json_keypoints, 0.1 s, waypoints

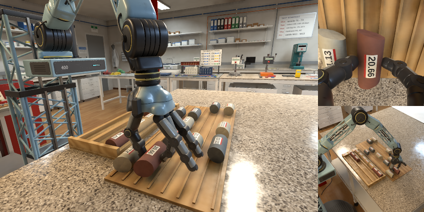R 741 -273 64, 4 -1 -100, 100 -1 4, 38, tips 0 -34 175, 30 110 169, 0 28 178, -30 111 168. Base. Camera 931 -636 301, -41 87 -27, 91 42 -3
{"arm": {"points": [735.5, -272.0, 183.9, 711.4, -273.1, 62.8, 769.7, -273.7, 65.3], "thumb": [0.0, -33.7, 175.3], "index": [30.3, 109.9, 168.6], "middle": [0.0, 27.9, 177.8], "ring": [-30.3, 110.9, 168.0]}, "base": [0.0, 0.0, 0.000]}

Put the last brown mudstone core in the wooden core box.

{"arm": {"points": [727.1, -253.8, 223.9, 710.3, -255.0, 103.1, 754.1, -255.5, 105.0], "thumb": [0.0, -7.0, 165.8], "index": [30.3, 102.8, 172.9], "middle": [0.0, -11.2, 160.0], "ring": [-30.3, 103.2, 172.5]}, "base": [0.3, 0.0, 0.000]}
